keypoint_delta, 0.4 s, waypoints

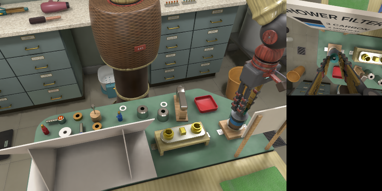R 323 545 462, 0 100 0, -92 0 -39, 31. Base. Camera 682, -2 72 69, 100 3 0

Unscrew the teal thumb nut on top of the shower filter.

R499498500511500502490500495 B500500500
